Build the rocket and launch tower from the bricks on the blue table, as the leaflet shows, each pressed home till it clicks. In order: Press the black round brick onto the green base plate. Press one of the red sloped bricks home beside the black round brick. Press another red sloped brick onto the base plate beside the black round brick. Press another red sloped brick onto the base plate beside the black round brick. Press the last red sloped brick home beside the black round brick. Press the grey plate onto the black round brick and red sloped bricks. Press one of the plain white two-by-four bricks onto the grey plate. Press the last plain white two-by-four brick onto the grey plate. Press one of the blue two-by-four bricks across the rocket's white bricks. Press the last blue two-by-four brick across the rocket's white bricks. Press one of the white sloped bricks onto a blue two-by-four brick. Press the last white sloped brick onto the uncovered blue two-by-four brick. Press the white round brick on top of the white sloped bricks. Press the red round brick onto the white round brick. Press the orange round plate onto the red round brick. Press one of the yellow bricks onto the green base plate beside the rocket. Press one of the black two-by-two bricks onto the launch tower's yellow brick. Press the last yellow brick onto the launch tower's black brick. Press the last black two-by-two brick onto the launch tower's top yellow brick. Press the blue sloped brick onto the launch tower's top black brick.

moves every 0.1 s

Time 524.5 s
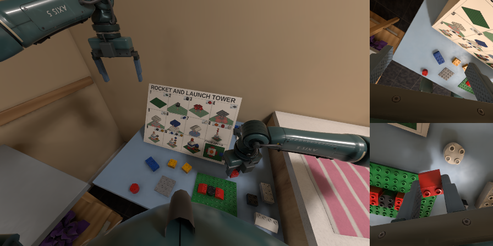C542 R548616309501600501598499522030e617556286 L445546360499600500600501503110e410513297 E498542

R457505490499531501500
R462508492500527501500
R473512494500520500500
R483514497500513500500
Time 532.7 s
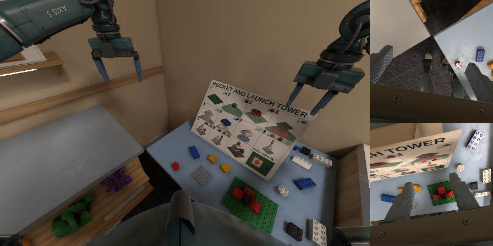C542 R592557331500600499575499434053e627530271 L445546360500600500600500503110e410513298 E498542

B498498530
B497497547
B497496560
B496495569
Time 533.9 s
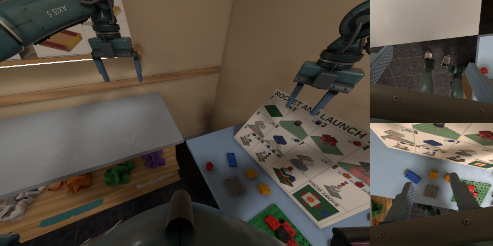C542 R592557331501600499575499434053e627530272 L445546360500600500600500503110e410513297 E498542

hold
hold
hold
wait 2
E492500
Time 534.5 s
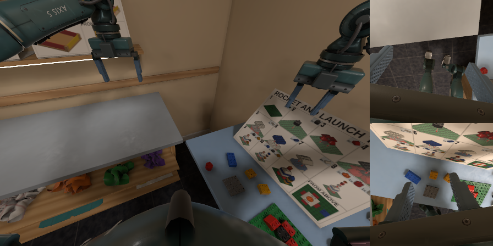C542 R592557331500600500575499434053e627530272 L445546360500600500600500503110e410513297 E498542

E471502
E440503
E406505
E377507
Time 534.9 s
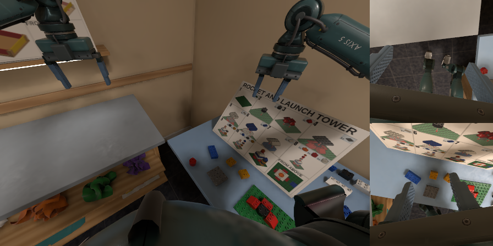C542 R564556351500600500589499455053e612530302 L414546342499600500596500528110e396513272 E484542

E355508
E344509
E344509
E355508
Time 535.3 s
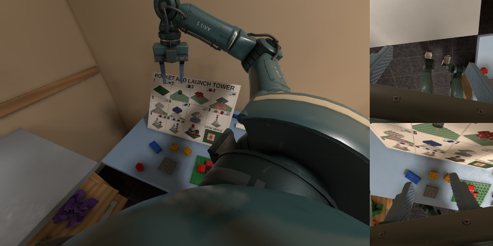C545 R479556365501600500599499517053e547529355 L364545268499600500560500580110e391512201 E447545

E376507
E406505
E442503
hold
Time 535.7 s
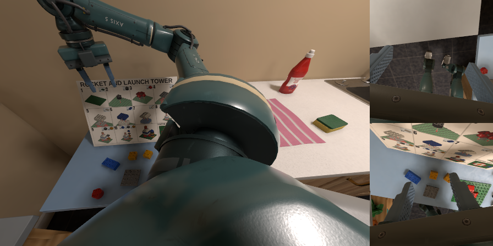C546 R429555347501600500585499553053e496529363 L360545214500600500525500597110e411511162 E425546

hold
hold
hold
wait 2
R500491500
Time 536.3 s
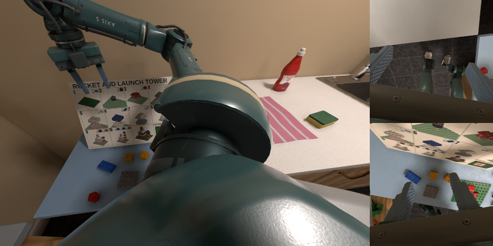C546 R427555345501600500584499555053e493529363 L361545211500600500523500597110e412511160 E423546

R501482502500500500504
R504474509500499500500e502485498
R509473519500498500505e512481499
R515480530500495501500e521486501
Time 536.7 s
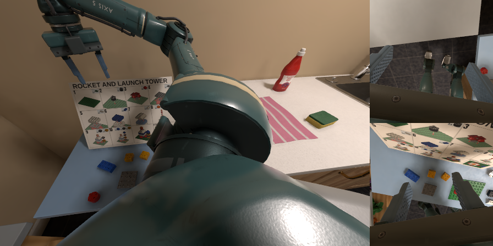C546 R429546349500600500583500556061e494523362 L361545211500600500523500597110e412511160 E423546

R519492539499492501505e525496503
R520502542499489502500e526505504
R520507541499486502505e523511504
R519509539499483503500e521512503
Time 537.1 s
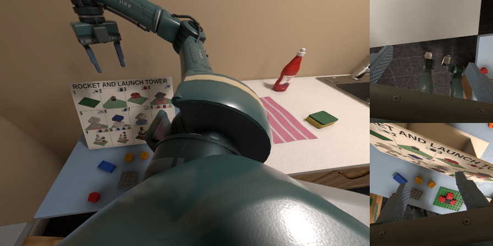C546 R436545363498600498575503566070e504525364 L361545211500600500523500597110e412512160 E423546

R517510538499480504500
R516511535500478504500
R515511533500476504500
R514511530500475505500
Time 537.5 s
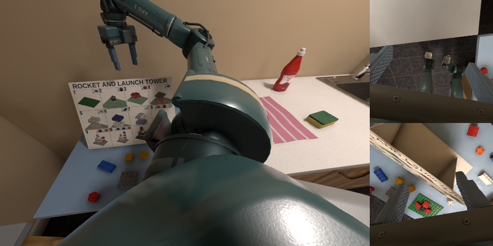C546 R444550380493600495549508587071e511529365 L361545211500600500523500597110e412511160 E423546

R513511528500475506504
R512513527500475506500
R511515525501475506500
R511518524501475506497
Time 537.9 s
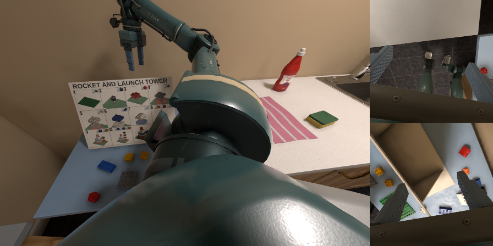C546 R449555391487599491514511598075e516532365 L361545211500600500523500597110e412511160 E423546

R510520522502475506500
R510525521502476506500
R509529520502476506500
R508534518502478506500
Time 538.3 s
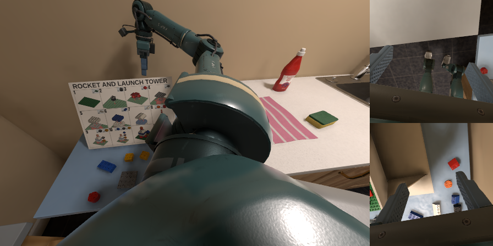C546 R453564399483598488483509598072e520535364 L361545211500600500523500597110e412511160 E423546

R507538516502480506500
R506542513502483506500
R505544511502485505500
R504546509501488504500
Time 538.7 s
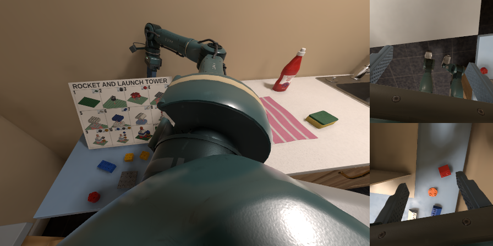C546 R455582406478596485454503589072e522538364 L361545211500600500523500597110e412511160 E423546

R503547507501491503500
R502548505501493502500
R501547503501495502500
R501544502501497502500
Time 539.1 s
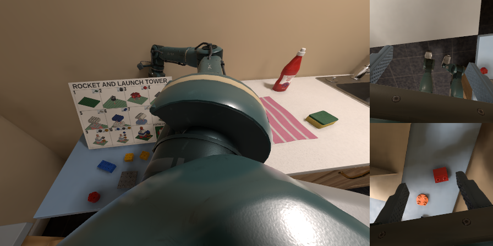C546 R456600408477596483445501583072e521539364 L361545211500600500523500597110e412511160 E423546

R501539501
R501529501500499500500
R500520500
R500511500
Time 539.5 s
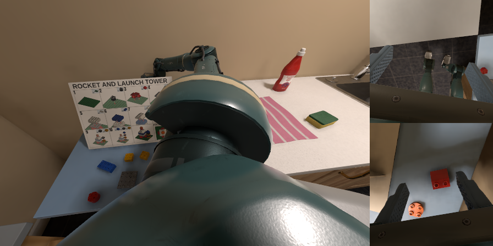C546 R457614409476596483442500582072e518540365 L361545211500600500523500597110e412511160 E423546

hold
hold
hold
R501512499500501501500
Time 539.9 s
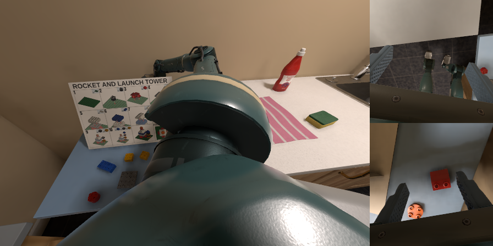C546 R457616409476596483443500582072e517540365 L361545211500600500523500597110e412511160 E423546

R503523499
R503522500
R501513500500501500500
R500506500
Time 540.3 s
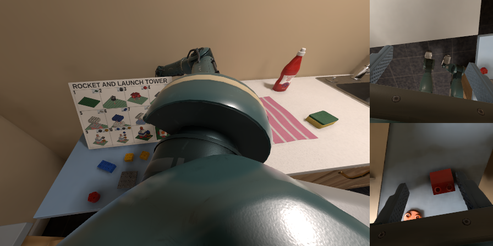C546 R458624408475595484444499583072e516541365 L361545211500600500523500597110e412511160 E423546

hold
hold
R500500500500500500460
R500500500500500500460
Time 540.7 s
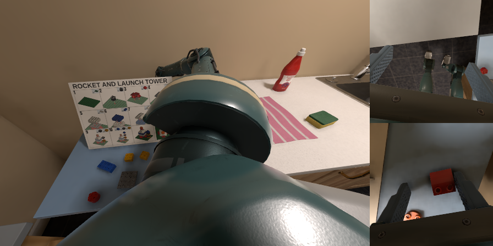C546 R458624408475595484444500583067e515542365 L361545211500600500523500597110e412511160 E423546

R500500500500500500460
R500500500500500500462
hold
hold
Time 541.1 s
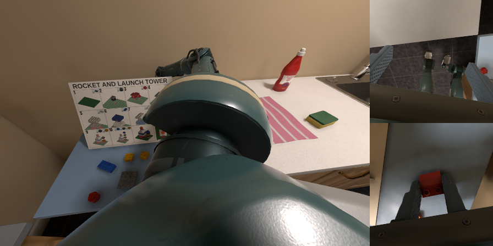C546 R458624408475595484444500583031e515542365 L361545211500600500523500597110e412511160 E423546

hold
hold
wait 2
R500488500
R501475500500499500500
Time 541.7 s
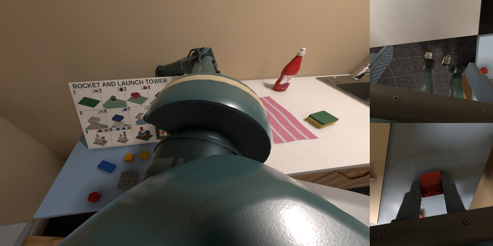C546 R458623408475596484444500583030e516541365 L361545211500600500523501597110e412511160 E423546

R505461497500498500500
R512453493501497500500
R522451487502494500500
R532453481503491500500
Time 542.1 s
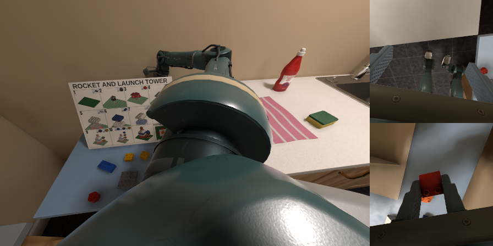C546 R464603404476596485439497579030e529540363 L361545211500600500523500597110e412511160 E423546

R538457476504489499500
R541460473504488499500e545508480
R543464470504487499500e542508478
R544467469504486499500e539508476
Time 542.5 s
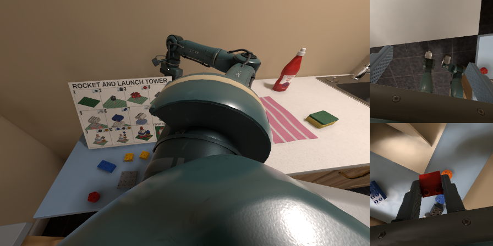C546 R479588395479597487428493569030e548542355 L361545211500600500523500597110e412511160 E423546

R544469467504484498500
R543471464504483498500e534498473
R542473461504482498500e538483467
R540475459504482498500e536478464
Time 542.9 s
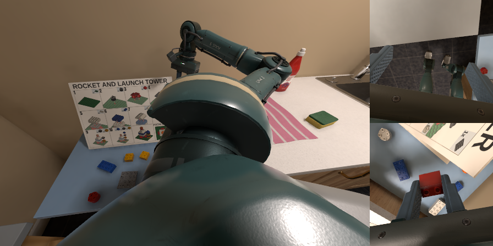C546 R499575379484598491413490548030e564541342 L361545211500600500523500597110e412511160 E423546

R535477455504480498500e532478461 Le501498499
R529480451504478498500e527486462
R515487448504476497500e519495471
R500494446504475496500e510502484
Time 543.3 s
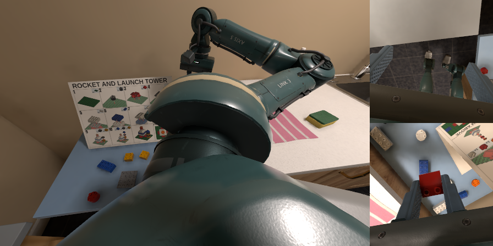C546 R509567362489599494403490522030e576535328 L361545211500600500523501597110e412511160 E423546

R480503449504476496500e498502504
R464512455503479497500e485498523
R452517463501483498500
R448520468500486498500
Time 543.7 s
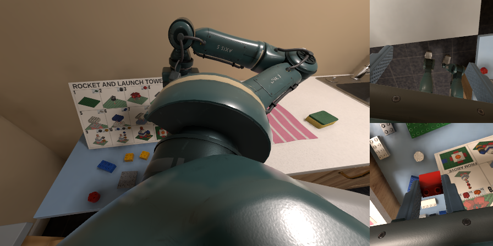C546 R494572342496600498401496491030e571535335 L361545211500600500523501597110e412511160 E423546

R445522472500488499500
R444523476501490499500
R443525479500491499500
R443526480500492499500
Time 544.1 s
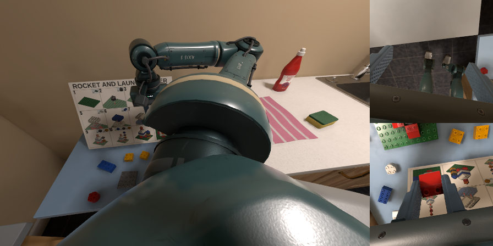C546 R471581333498600500403498477030e546533356 L361545211499600500523501597110e412511160 E423546

R443527482500493499500
R444528484500493499500
R449529486499494500500
R457529488499496500500
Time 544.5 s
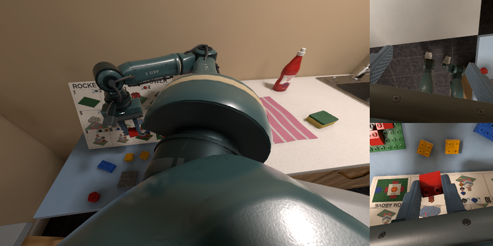C546 R451591328500600501405500469030e516540365 L361545211499600500523501597110e413511160 E423546

R474527493500498500500
R490524496
R499516498
hold
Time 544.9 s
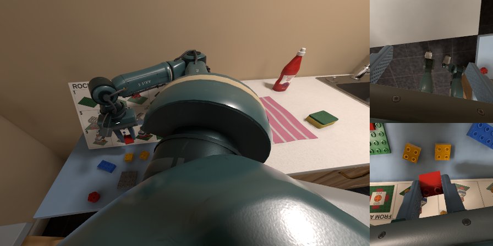C546 R444600326499600501405500467030e508544365 L361545211500600500523501597110e412511160 E423546

hold
hold
B500500496
B499501483
B499502466
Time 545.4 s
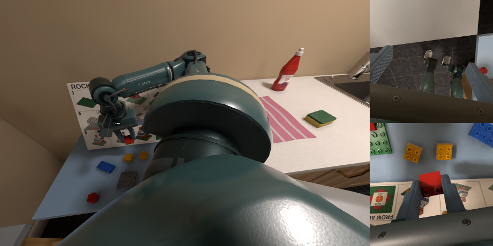C546 R445600326500600501405500467030e508544365 L361545211500600500523500597110e413511160 E423546

B498504449
B498505438
B497505432
B498504432
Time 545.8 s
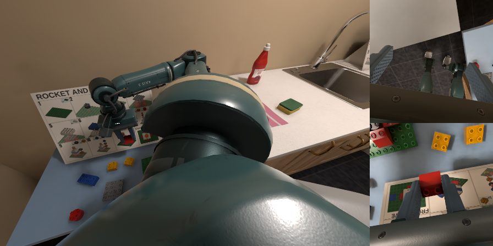C546 R444600326500600501405500467030e508544365 L361545211500600500523500597110e412511160 E423546

B498504436
B498504446
B498503461
B499501480
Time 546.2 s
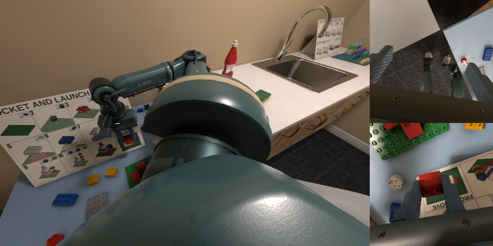C546 R444600326499600501405500467030e510544365 L361545211500600499523501597110e412511161 E423546

B500500489
B502499483
B504497465
B505495448
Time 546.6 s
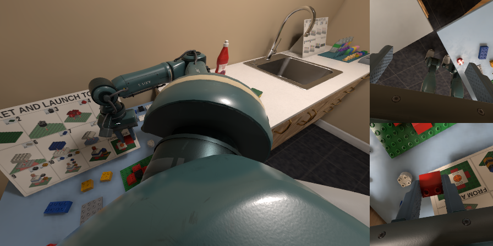C546 R444600326500600501405500467030e510544366 L361545211500600500523500597110e411511162 E423546

B505495437
B506495431
B506495431
B506495437
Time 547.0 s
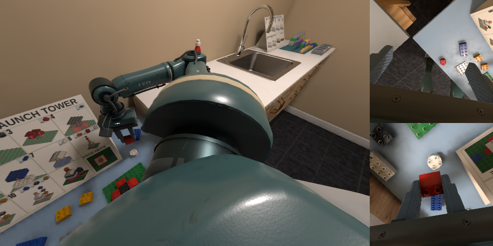C546 R444600326499600501405500467030e508544365 L361545211500600500523500597110e412511160 E423546

B504495448
B503497463
B502498481
hold
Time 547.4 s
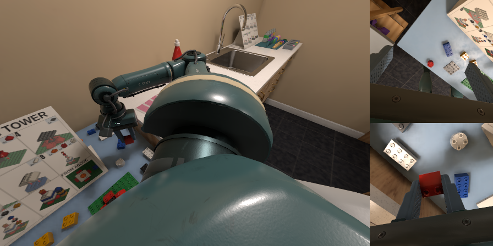C546 R444600326499600501405500467030e509544365 L361545211500600499523501597110e412511160 E423546

hold
hold
hold
hold
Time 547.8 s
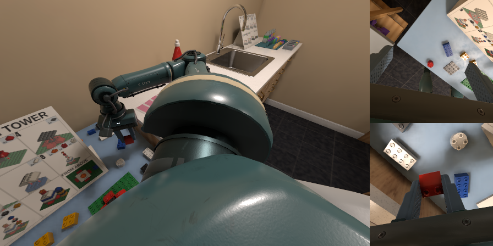C546 R444600326500600501405500467030e508544365 L361545211500600500523500597110e412511160 E423546

hold
E512500
E537500
E572500
E604500
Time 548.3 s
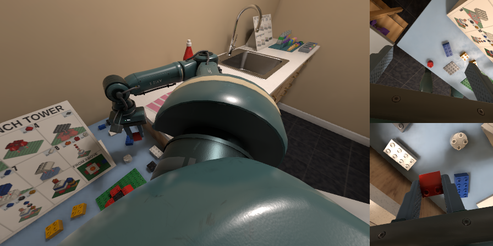C546 R456600332500600501402500479030e524544363 L359545227500600500534500594110e405511171 E430546

E625500
E630500
E616500
E587500
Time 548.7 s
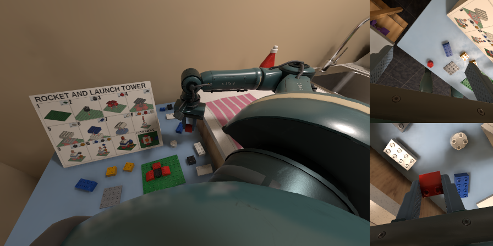C546 R512600341500600501405500530030e587544335 L376545298499600500576500565110e388511227 E460546

hold
hold
hold
hold
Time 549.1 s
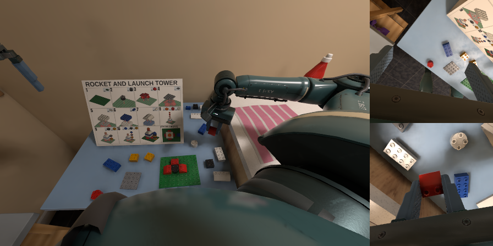C546 R531600338500600501411500546030e603544318 L390545319499600500586500550110e389511246 E470546

hold
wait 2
R498493498500499500500
R495487495499498500500
R487489486497495500500
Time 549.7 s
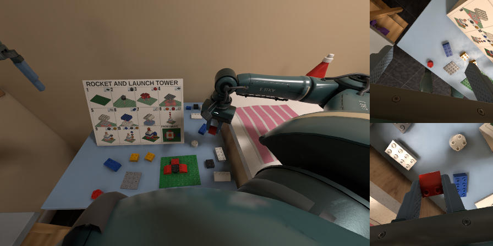C546 R531598337500600500411500545030e603544319 L390545319499600500586500550110e389511246 E470546

R479496477495491500500
R473502471494488500500
R470505469493488500500
R470508468493488500500
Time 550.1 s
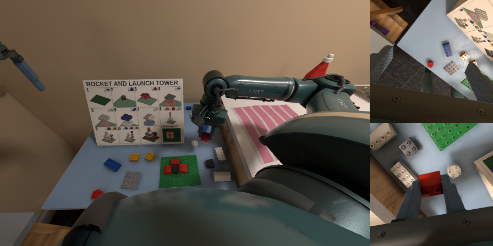C546 R520597326501600492405503531030e594548326 L390545319499600500586501550110e389511246 E470546

R470508468493488501500
R469509468493487502500
R469509468493487502500
R470511469493488502500e464514513
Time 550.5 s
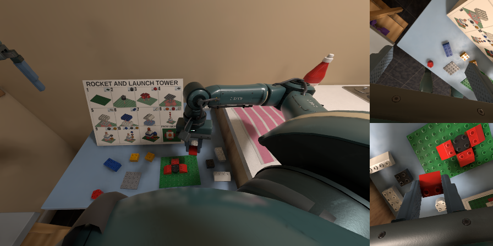C546 R507601313502599483401504513030e580554333 L390545319499600500586501550110e389511246 E470546

R471513470493489503500e466513510
R472518472494489503500
R475524474494490503500
R481528480496492502500
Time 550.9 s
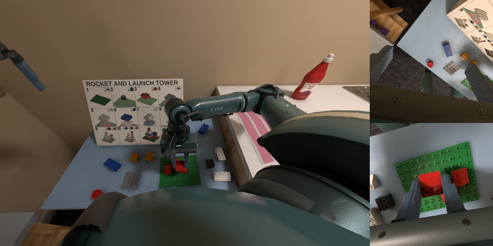C546 R497607302502597475400502498030e566561336 L390545319499600500586501550110e389511246 E470546

R487530487497495502500
R493525493
R497518497
R500510500
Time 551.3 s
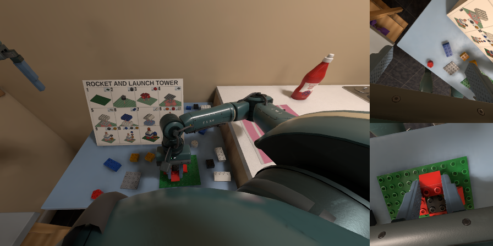C546 R492619297502596472400500492030e562567335 L390545319499600500587500550110e389511246 E470546

hold
R500500500
hold
R500498500
R500491500502499501500
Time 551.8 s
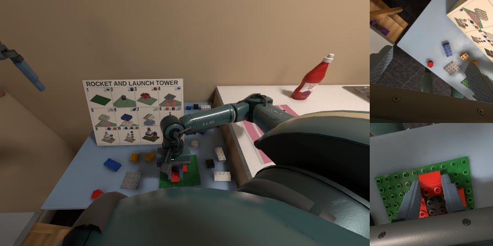C546 R492620297502596472400500492030e563568335 L390545319499600500587500550110e389511246 E470546

R500486500505498501500
R500495500508497502500
R500508499509496502500
R500510499506497501500
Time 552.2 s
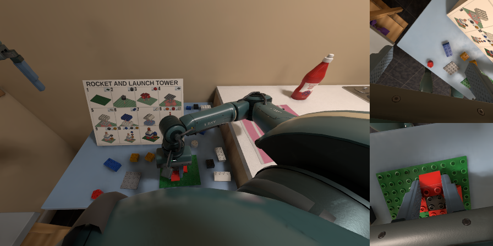C546 R492618297501598480401498489030e561567335 L390545319499600500586500550110e389511246 E470546

R500504500503499500500
hold
R500500500
hold
